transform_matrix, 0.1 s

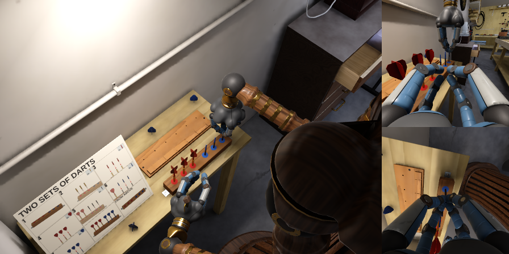R 519 -134 123, 0 1 -100, -83 56 0, 0, tips 0 -8 178, 10 0 179, 0 10 179, -9 0 179. L 442 79 109, 43 -90 -2, -63 -31 71, 18, tips 0 19 179, 18 0 178, 0 -19 179, -19 0 179. Base. Camera 46 575 1431, 37 -40 -84, -70 -71 3
right matrix: -0.562 -0.827 0.002 0.519 -0.827 0.562 0.005 -0.134 -0.005 0.001 -1.000 0.123; gripper: 0.000; thumb: 0.000 -0.008 0.178; index: 0.010 0.000 0.179; middle: 0.000 0.010 0.179; ring: -0.009 0.000 0.179
left matrix: 0.645 -0.635 0.426 0.442 0.290 -0.312 -0.905 0.079 0.707 0.707 -0.018 0.109; gripper: 0.018; thumb: 0.000 0.019 0.179; index: 0.018 0.000 0.178; middle: 0.000 -0.019 0.179; ring: -0.019 0.000 0.179
base: 0.000 0.000 0.000

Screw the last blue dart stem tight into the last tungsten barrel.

right matrix: -0.194 -0.981 0.007 0.520 -0.981 0.194 0.005 -0.134 -0.007 -0.006 -1.000 0.123; thumb: 0.001 0.002 0.172; index: -0.005 0.001 0.170; middle: 0.000 -0.005 0.170; ring: 0.007 0.001 0.170
left matrix: 0.645 -0.635 0.426 0.442 0.290 -0.312 -0.905 0.079 0.707 0.707 -0.017 0.109; index: 0.019 0.000 0.178; middle: 0.000 -0.019 0.178
